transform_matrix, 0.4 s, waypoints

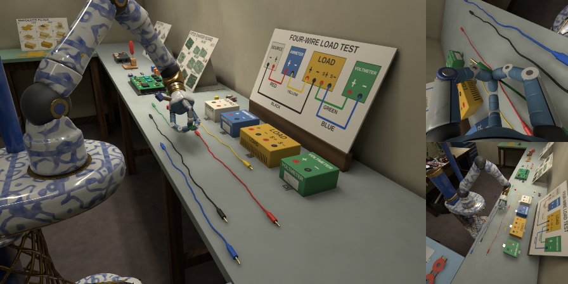R 448 44 69, -1 -80 -60, 1 60 -80, 8, tips 0 -18 127, 8 -4 132, -8 -4 132. Base. Camera 137 -855 474, 36 83 -43, 92 -40 0
matrix: -1.000 0.009 -0.014 0.448 0.017 0.603 -0.798 0.044 0.002 -0.798 -0.603 0.069; gripper: 0.008; thumb: 0.000 -0.018 0.127; index: 0.008 -0.004 0.132; middle: -0.008 -0.004 0.132
base: 0.000 0.000 0.000

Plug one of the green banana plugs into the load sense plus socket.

matrix: -1.000 0.013 -0.021 0.450 0.025 0.604 -0.797 0.041 0.002 -0.797 -0.604 0.078; gripper: 0.019; thumb: 0.000 -0.011 0.125; index: -0.018 -0.010 0.113; middle: 0.018 -0.010 0.113
